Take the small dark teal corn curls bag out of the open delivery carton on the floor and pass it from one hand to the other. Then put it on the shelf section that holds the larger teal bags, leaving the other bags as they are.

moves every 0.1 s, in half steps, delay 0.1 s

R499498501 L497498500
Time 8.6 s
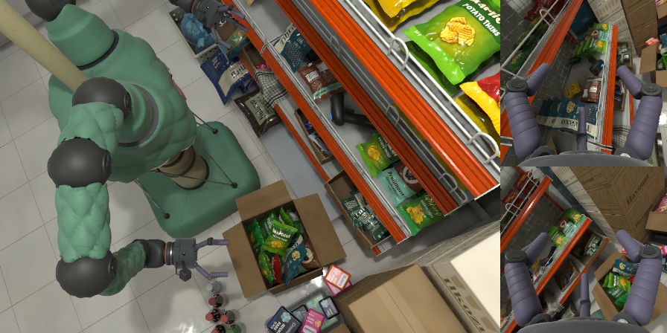C569 R437766276597523502499514401102e393668260 L447752446581521445442518421102e378656499

R503502503497494505500 L502498496497502503500
R511510509494486514500 L508498488494504508500
R520516514489478523500 L512496481488506513500
R527522519486472529500 L517496474486508518500
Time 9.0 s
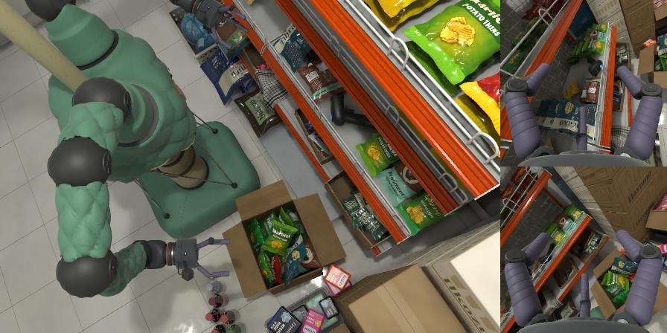C569 R439768277596529507504511401102e395665261 L448752445579522443440514421102e379655498

R530524522484470533500 L517498471485508519500
R531526523481468536500 L517498468485508522500
R531526523481466536500 L519498467485508522500
R531526520478466536500 L518496466484508525500
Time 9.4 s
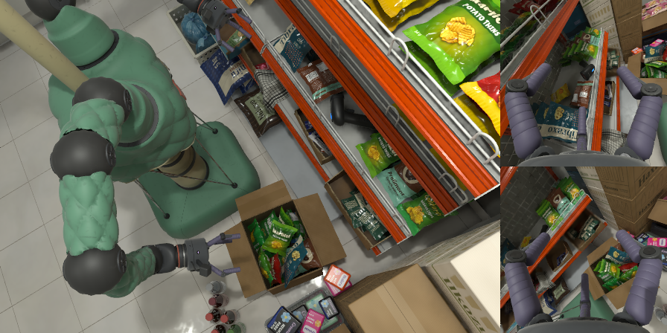C569 R444773281586547519519504402102e404658262 L451752440574526438436501423102e384653496

R531526520477466534500 L519496464484508525500
R530526519477468534500 L519496464484506525500
R529526520477468534500 L518498463486506526500
R529526520477468534500 L519496464486506526500
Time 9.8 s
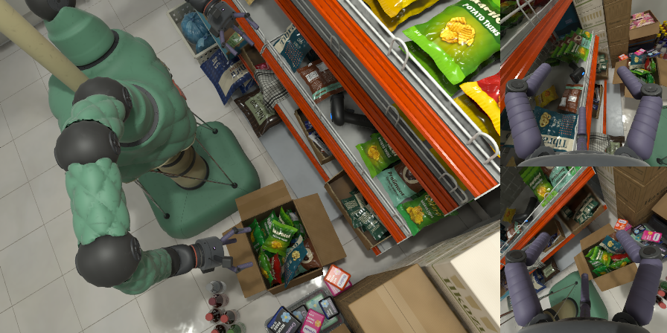C569 R449777284572564526536498407102e413651266 L454752434568530433434485427102e390651493

R530524519475468533500 L518496463487506528500
R530524519474466534500 L518496463487506528500
R530524519473466532500 L518496463490504528500
R529524520473468532500 L516496461490504528500
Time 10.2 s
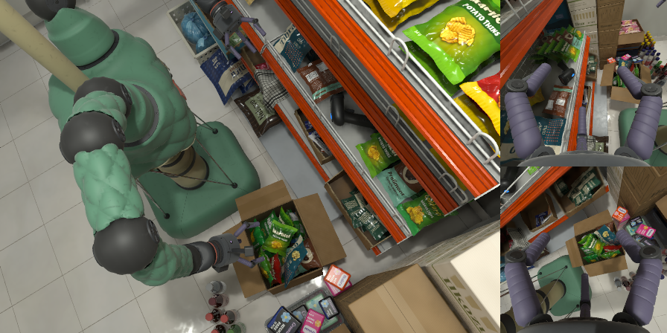C569 R454782287554580528553493416102e424646272 L457752429560535428435470430102e395648489

R529524517471468531500 L516496461490502528500
R529524517471468531500 L518496460491502529500
R530522516470468529500 L518496460491502529500
R530522516470468529500 L518494460494502529500
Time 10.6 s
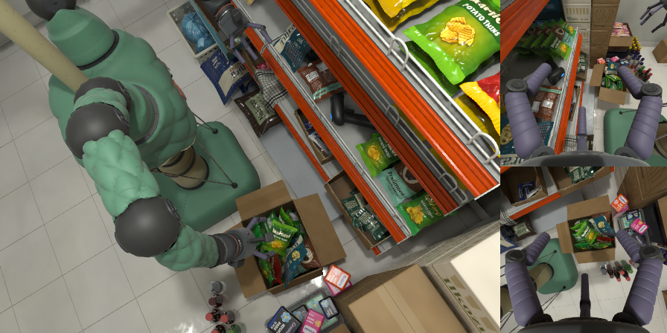C569 R459786289535591522568491428102e433644278 L461752422553540426440456433102e401646484

R529522517469470528500 L517494458494500529500
R529522517469470528500 L515494457494500529500
R530522516466470528500 L515494457494498529500
R532522517466470528500 L515494457495498531500
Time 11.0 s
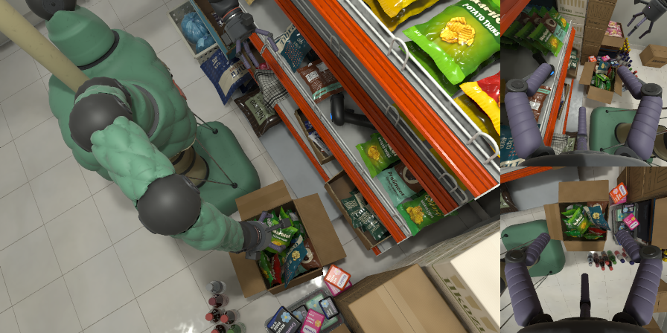C569 R464791292518598511581492442102e441644288 L463752415546546424448445435102e406643478

R530522516465470526500 L515492457497496530500
R530520516466470525500 L514492455497496530500
R530520516466470525500 L514492455498494528500
R533520516465470523500 L515494454500494530500
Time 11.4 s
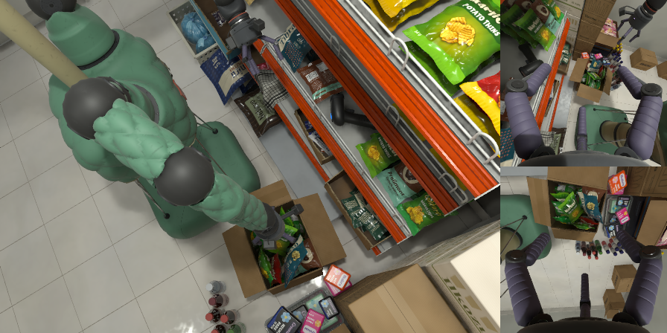C569 R469795294503600494590495457102e444650300 L466751409539552424459436435102e410639472

R535520515462470523500 L515492454500492530500
R535520515462470523500 L514492453501492528500
R535520515461472522500 L513490451501492528500
R536520516462472521500 L513490451503490527500
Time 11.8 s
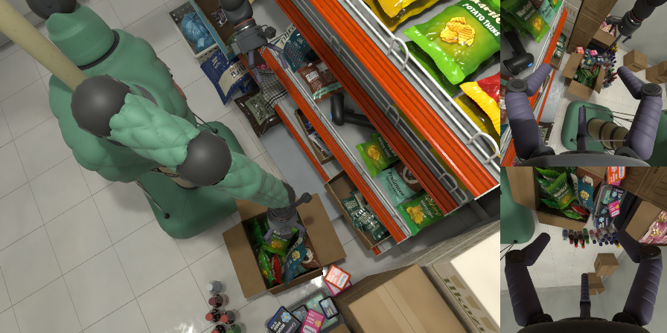C569 R475799296492596474596501473102e450657310 L469750401534558426473431434102e414636464

R535522515462472521500 L511492452503490527500
R535522515461472519500 L511490455503490524500
R533518516462474518500 L510490457502490523500
R530516516465476515500 L509490459502490520500
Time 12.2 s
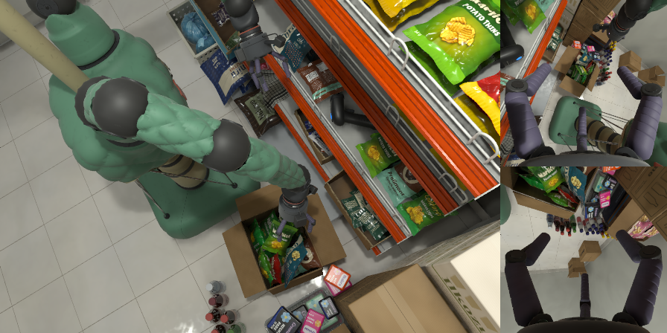C569 R481803299487588453599507487102e457668319 L471749394529563428486429431102e417633457

R525510513472480511500 L506492468503490516500
hold
R505500503491494502500
Re497512508
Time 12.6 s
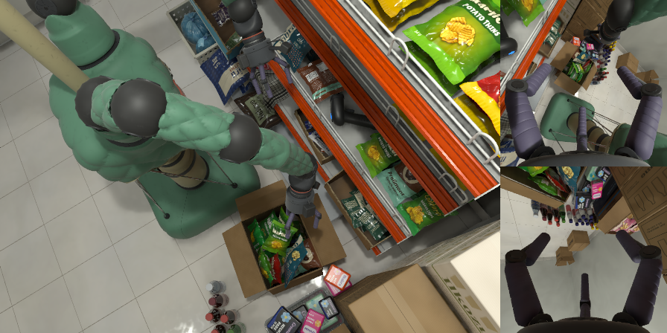C569 R484804300487581442599511494102e460674325 L472749390527567430494429430102e418631452

hold
hold
hold
hold
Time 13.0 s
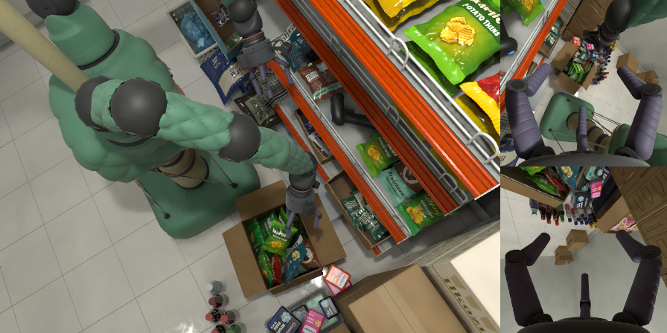C569 R484805300487580442599511494102e459674325 L472749390527566430494429430102e418631452

hold
hold
R496494501 L494494500
hold
hold
R497496500 L496496501
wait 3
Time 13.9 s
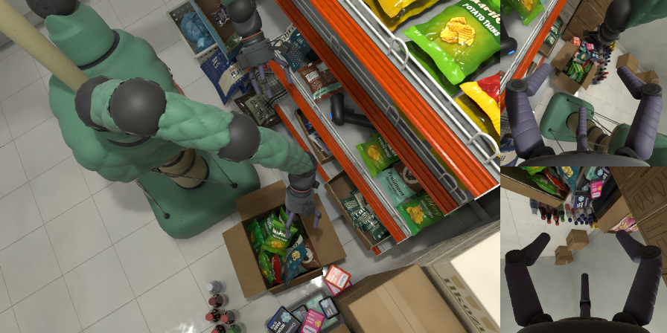C569 R484804300487580442599511494102e459674325 L472748390527566430494429430102e418631452

R497502500 L497502500
R497512500e501518501 L497512500e504520502
R497524500e501532501 L497526500e504532502
R499536501e501544501 L497538500e504546502
R499548501e501554501 L497548500e501556501
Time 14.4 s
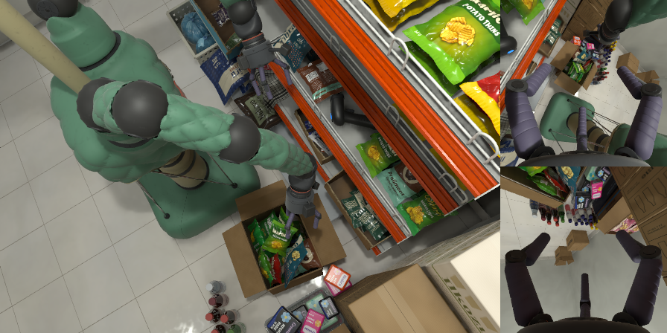C569 R483808300487580442599511494102e459678325 L472752390527566430495429430102e418634452

R499558501e501566501 L497560500e503566500
R497570500e501576501 L496572501e506578500
R497570500e501576501 L499570501e507576502
R497568500e503574500 L499568501e506574500
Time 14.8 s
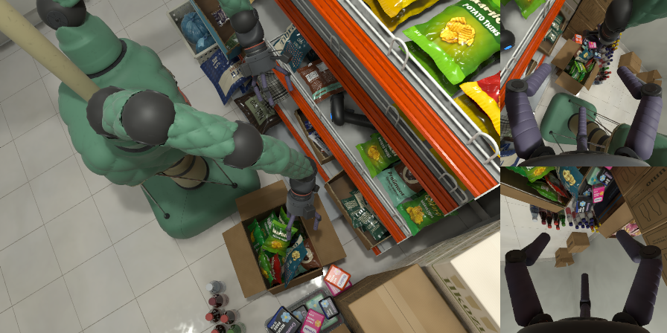C569 R483819300487580442599512494102e459688325 L472763390527566430494429430102e419645452

R500562500e503568500 L499562501e503568500
R500558500e501566501 L497560500e501568501
R499558501e501564501 L497558500e500566500
R499560501e501568501 L497560500e503568500
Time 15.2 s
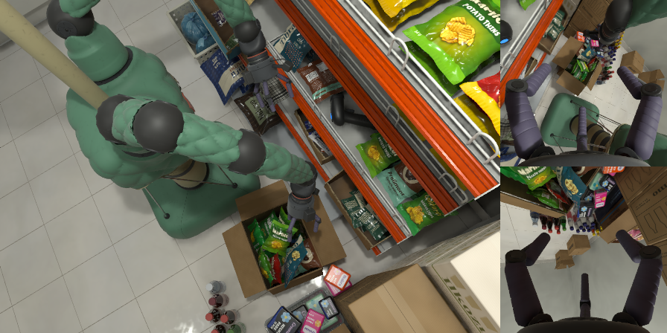C569 R484829300487580442599512494102e459699325 L472773390527566430494429430102e419655452

R499560501e501568501 L497560500e503568500
R497560500e501568501 L497560500e503568500
R497558500e500566500 L499558501e501566501
R497560500e501566501 L499560501e501568501
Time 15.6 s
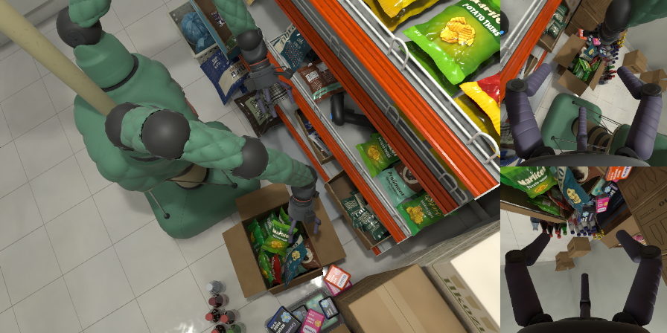C569 R483839300487580442599512494102e459709325 L472783390527566430494429430102e419665452

R499558501e501566501 L497558500e503566500
R500558500e503566500 L497560500e503566500
R500558500e501564501 L497558500e503566500
R500556500e501562501 L497556500e503564500
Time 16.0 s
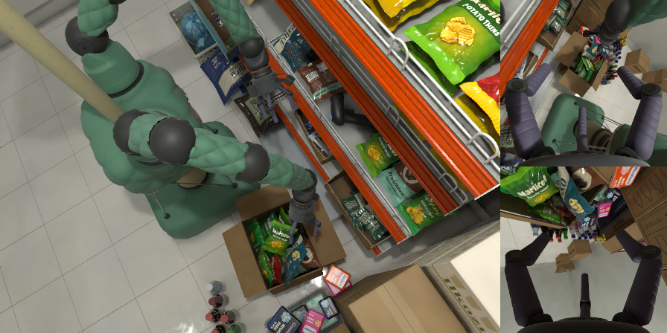C569 R484849300487580442599511494102e459719325 L472793390527566430494429430102e419675452

R497554500e501562501 L499554501e501562501
R497554500e501562501 L499556501e501564501
R497552500e500560500 L497554500e500562500
R499546501e500554500 L497546500e497556500
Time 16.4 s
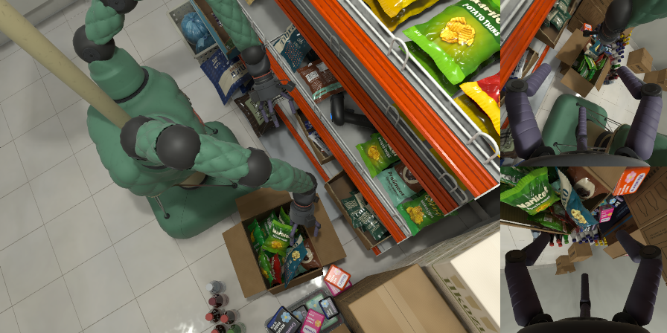C569 R483858300487580442599512494102e459728325 L472802390527566430494429430102e419684452

R499534501e500542500 L497534500e497544497
R499522501 L497522500
hold
hold
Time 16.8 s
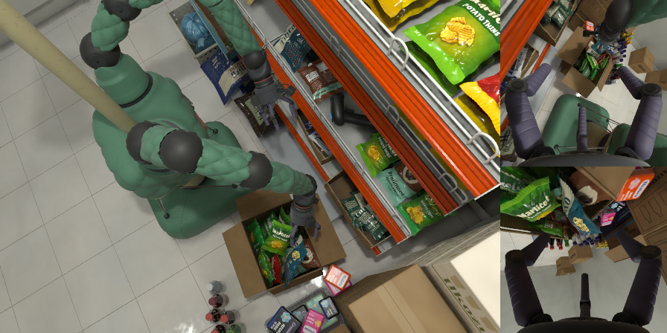C569 R483863300487580442599511494102e459732325 L472807390527566430494429430102e418689452

L499500501
hold
hold
R495520483
R492544467
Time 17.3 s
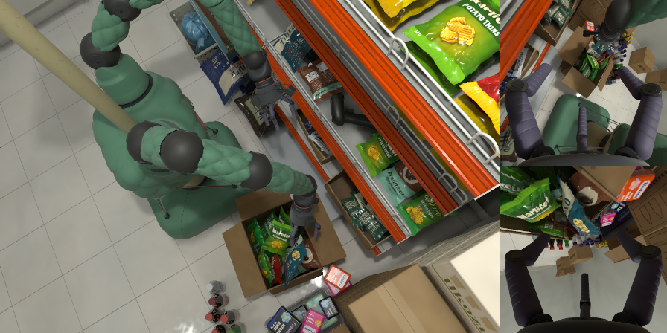C569 R483863300487580442599511494102e459733325 L472807390527566430494429430102e418689452

R489568451501500501500
R489580443
R488582441
R486580443499498501500
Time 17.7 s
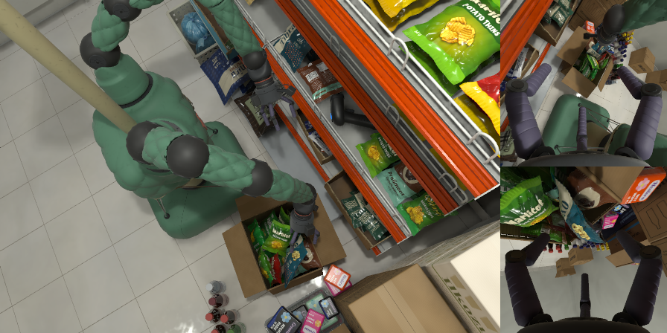C569 R482874293486581442599512494102e458745321 L472807390527567430494429430102e418689452

R487570450
R490560458
R493540471
hold
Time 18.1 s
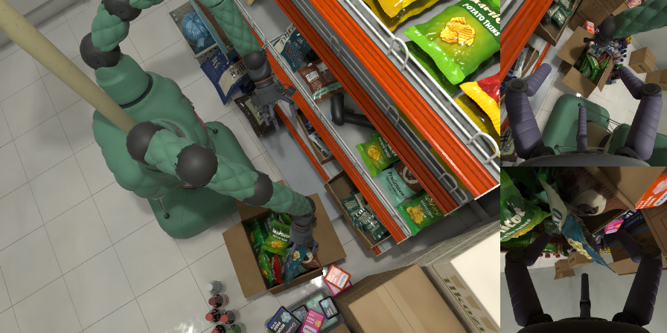C569 R480885285486580442599513495102e457756318 L472807390527567430494429430102e418689452

hold
R499498499501500499460
R500496500500500500460
R500496500500500500460
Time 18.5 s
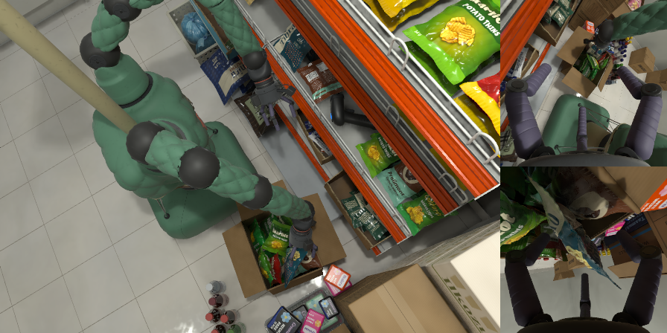C569 R480887284486580442599513495102e456757318 L472807390527566430494429430102e418689452

hold
hold
R499496501500500500460
R497496500500500500460
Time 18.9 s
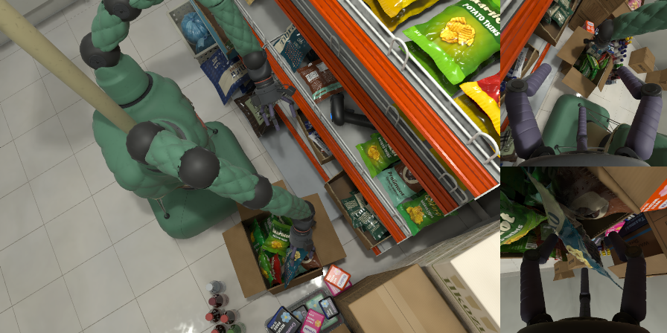C569 R480887284486580442599513495064e456757318 L472807390527566430494429430102e418689452

R497496500500500500460
R499496499500500500490
R500496500500500500460
R500496500500500500490
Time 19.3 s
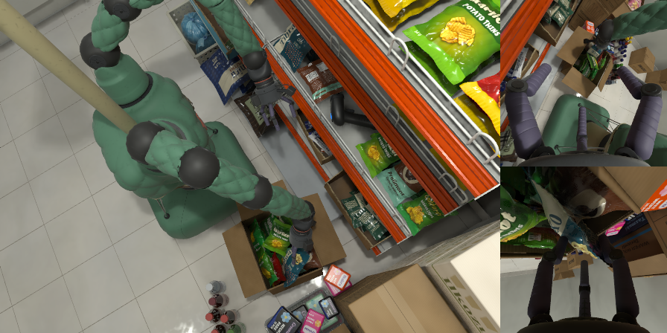C569 R480887283486580442599513495039e456757318 L472807390527566430494429430102e418689452

R499496501500500500490
R499496501500500500490
R499496501500500500490
R499496501500500500490
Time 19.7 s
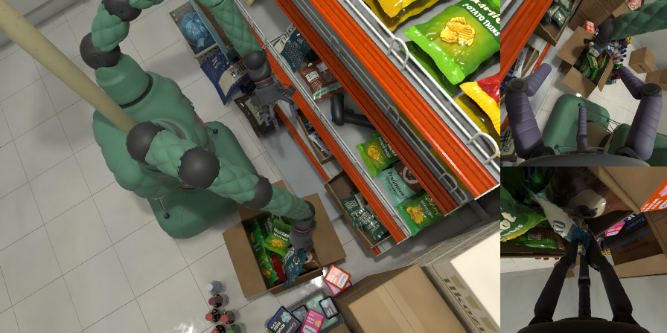C569 R480887284486580442599514495029e456757318 L472807390527566430494429430102e418689452

R499496499500500500490
R499496499499500499494
R499496499500500497494
R499496501501500499494
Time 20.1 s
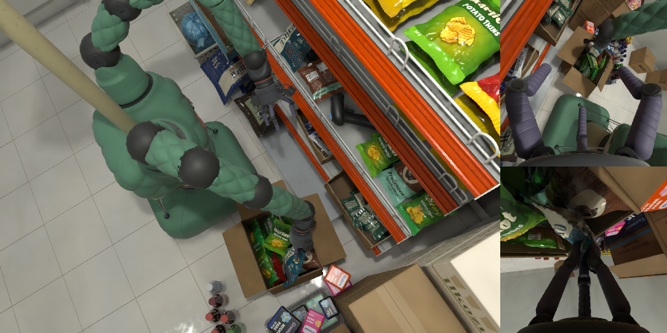C569 R480887284486580442599513495016e456757318 L472807390527566430494429430102e418689452

R500496500500500500492
R499496501500500500495
hold
hold
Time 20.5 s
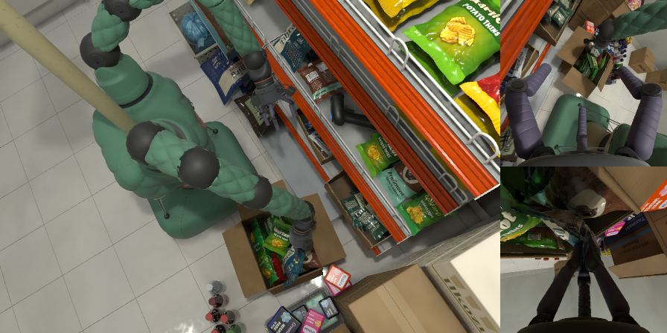C569 R480887284486580442599513495008e456756317 L472807390527566430494429430102e418689452

hold
hold
hold
hold
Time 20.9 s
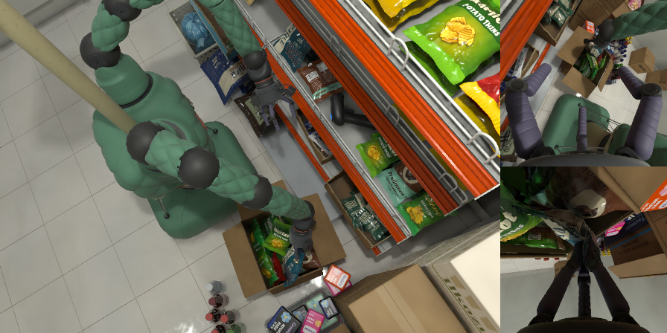C569 R480887284486580442599513495005e456756317 L472807390527566430494429430102e418689452

hold
hold
hold
hold
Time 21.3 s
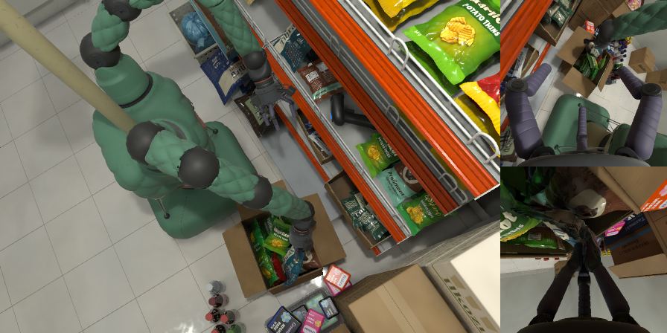C569 R480887284486580442599513495005e456756317 L472807390527566430494429430102e418689452

hold
hold
hold
hold
hold
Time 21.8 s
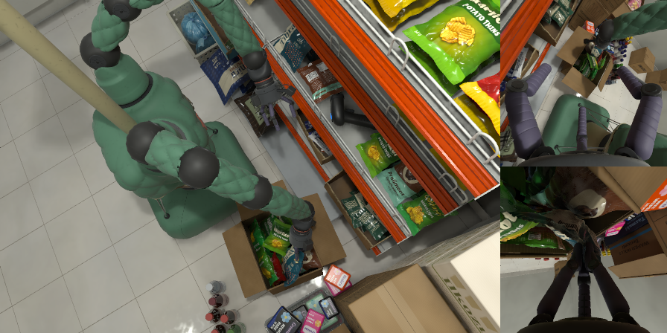C569 R480887284486580442599513495005e456756318 L472807390527566430494429430102e418689452

hold
hold
hold
hold
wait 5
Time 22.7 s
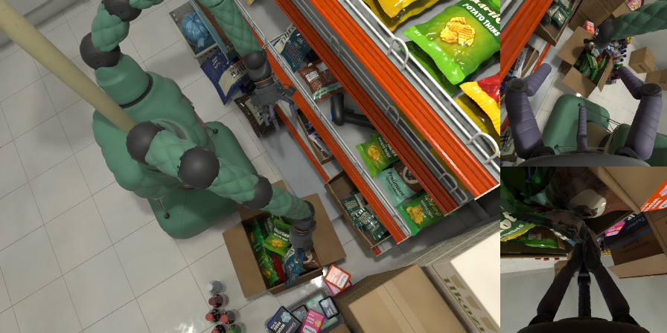C569 R480887284486580442599513495005e456756318 L472807390527566430494429430102e418689452

hold
hold
hold
hold
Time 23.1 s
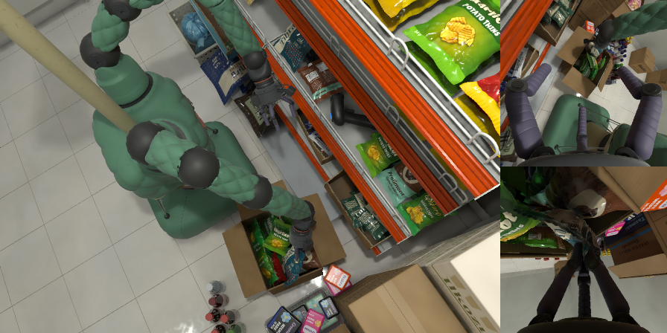C569 R480887284486580442599513495006e456756318 L472807390527566430494429430102e418689452

hold
hold
hold
hold
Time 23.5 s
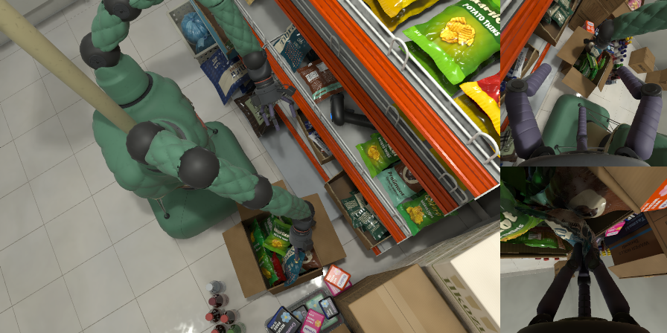C569 R480887284486580442599513495006e456756317 L472807390527566430494429430102e418689452

hold
R501496499
hold
hold
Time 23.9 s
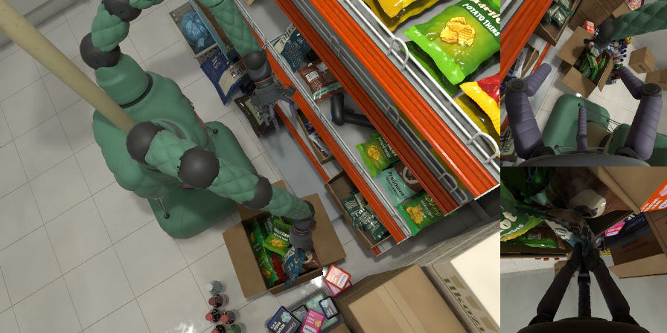C569 R480887284486580442599513495006e456756317 L472807390527566430494429430102e418689452

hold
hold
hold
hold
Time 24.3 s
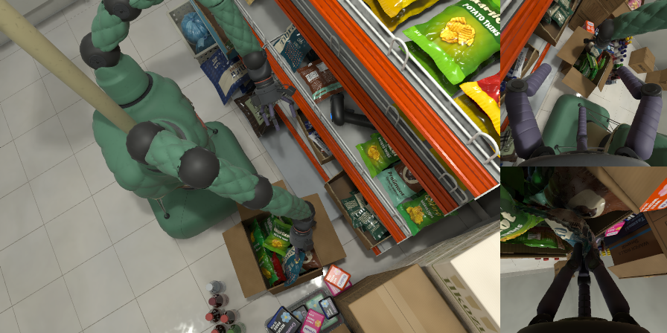C569 R480887283486580442599513495005e456756317 L472807390527566430494429430102e418689452

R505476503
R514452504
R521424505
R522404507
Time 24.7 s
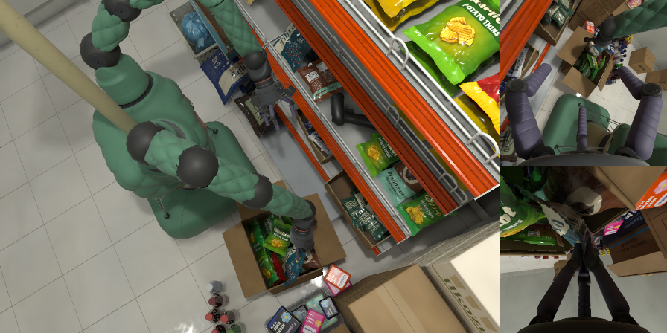C569 R482882284487580442599513495010e458751317 L472807390527566430494429430102e418689452

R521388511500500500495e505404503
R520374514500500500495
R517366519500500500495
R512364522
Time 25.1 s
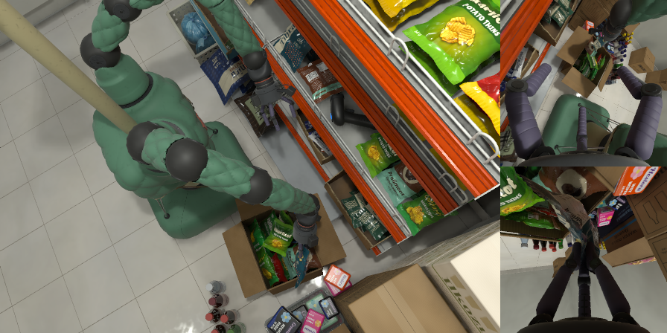C569 R486864286487581442599512495009e458734318 L472807390527566430494429430102e418689452

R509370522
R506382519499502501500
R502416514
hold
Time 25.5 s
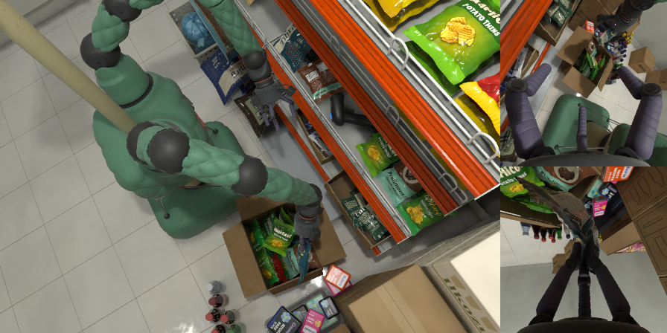C569 R487846289487580442599512495009e457718319 L472807390527566430494429430102e418689452

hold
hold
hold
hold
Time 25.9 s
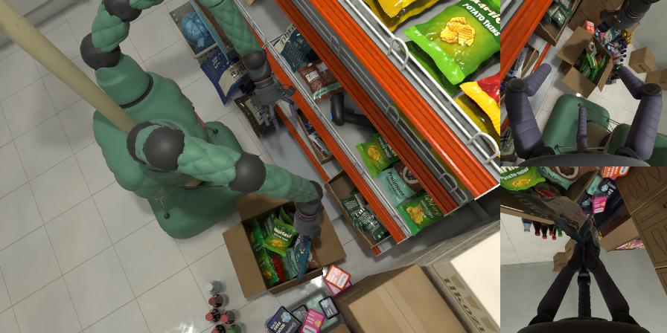C569 R487844289486580442599513495004e457716319 L472807390527566430494429430102e418689452

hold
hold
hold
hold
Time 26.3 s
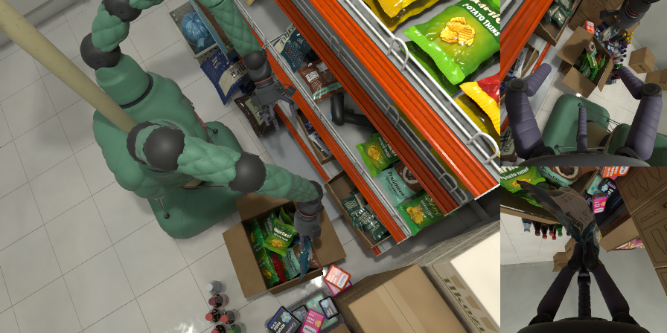C569 R487844289486580442599513495004e457716319 L472807390527566430494429430102e418689452

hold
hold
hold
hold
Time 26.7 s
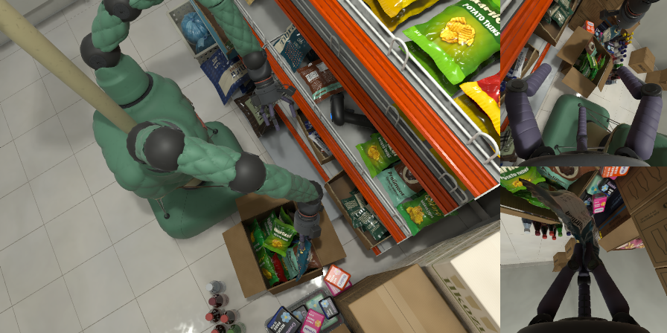C569 R487844289486580442599513495004e457716319 L472807390527566430494429430102e418689452

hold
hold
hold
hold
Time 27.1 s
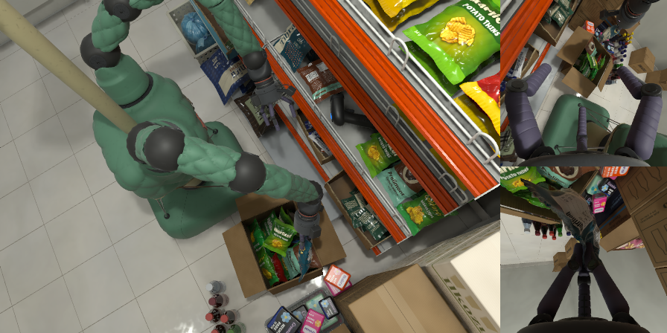C569 R487844289486580442599513495004e457716319 L472807390527566430494429430102e418689452

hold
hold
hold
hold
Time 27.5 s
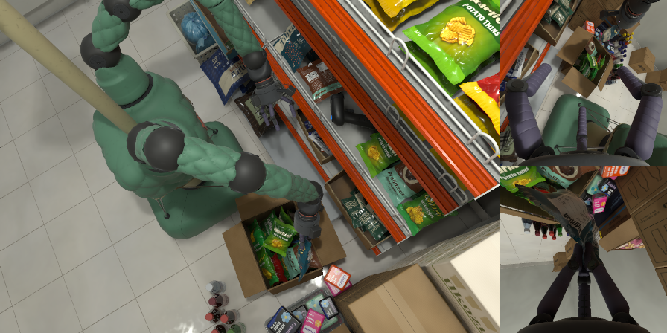C569 R487844289486580442599513495004e457716319 L472807390527566430494429430102e418689452

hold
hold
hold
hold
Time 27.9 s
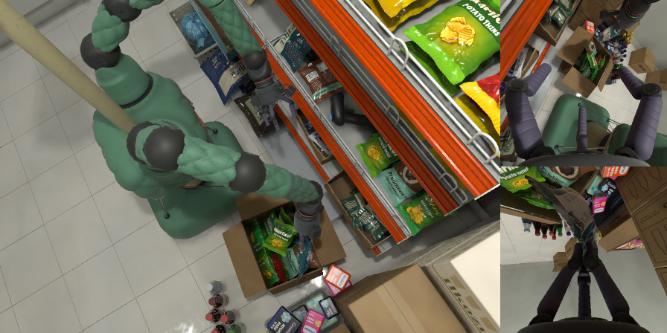C569 R487844289486580442599513495004e457716319 L472807390527566430494429430102e418689452

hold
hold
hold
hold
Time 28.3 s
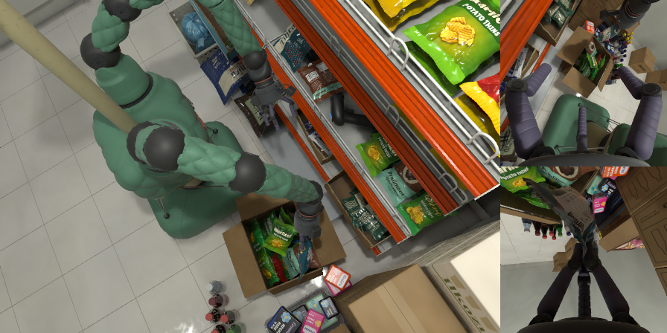C569 R487844289486580442599513495004e457716319 L472807390527566430494429430102e418689452

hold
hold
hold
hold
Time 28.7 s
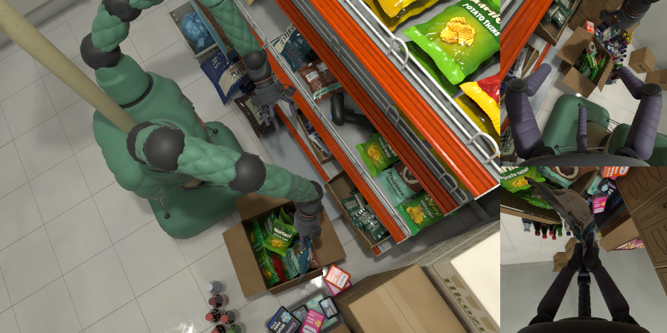C569 R487844289486580442599513495004e457716319 L472807390527566430494429430102e418689452

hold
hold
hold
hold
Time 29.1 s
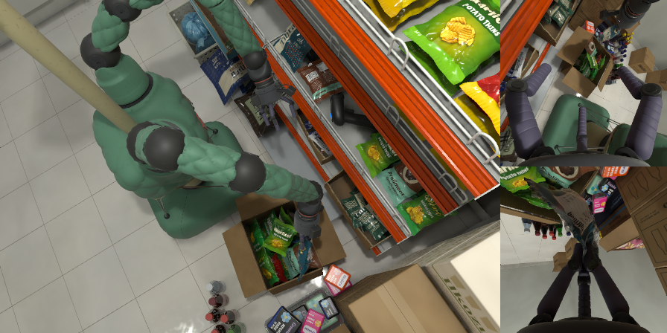C569 R487844289486580442599513495004e457716319 L472807390527566430494429430102e418689452

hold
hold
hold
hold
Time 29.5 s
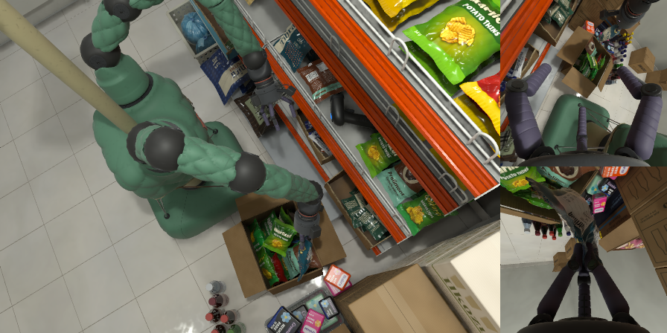C569 R487844289486580442599513495004e457716319 L472807390527566430494429430102e418689452

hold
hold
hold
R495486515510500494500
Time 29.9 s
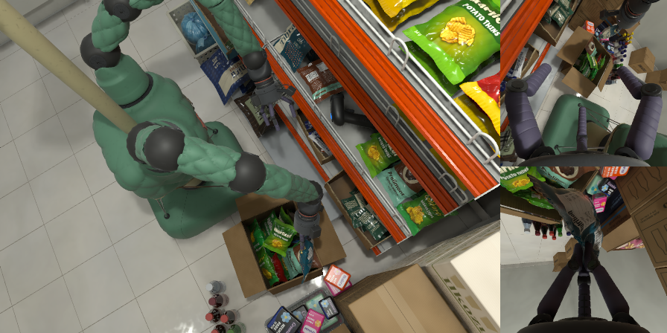C569 R487844289486580442599513495004e457716319 L472807390527566430494429430102e418689452

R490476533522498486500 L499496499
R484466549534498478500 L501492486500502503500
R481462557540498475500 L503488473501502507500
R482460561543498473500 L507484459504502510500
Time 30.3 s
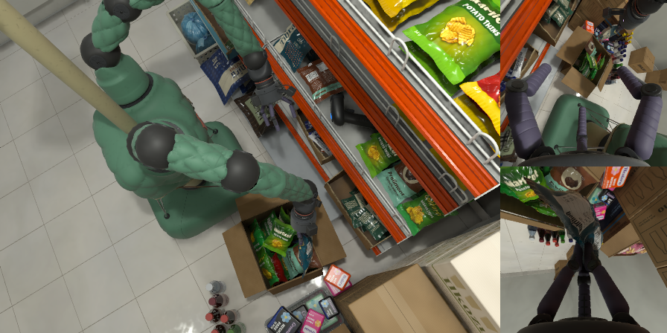C569 R485840295495588454600504497004e452707318 L472807388526567430495429430102e419689451

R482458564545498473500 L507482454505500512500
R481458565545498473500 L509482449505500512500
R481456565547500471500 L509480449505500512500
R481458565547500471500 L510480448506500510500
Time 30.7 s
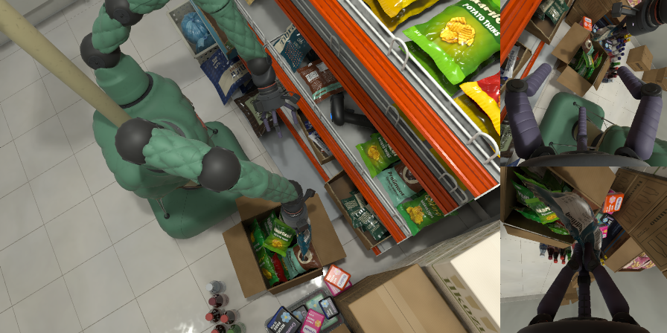C569 R483834305509597476599490497004e442695316 L474804381521570432499431428102e420687444

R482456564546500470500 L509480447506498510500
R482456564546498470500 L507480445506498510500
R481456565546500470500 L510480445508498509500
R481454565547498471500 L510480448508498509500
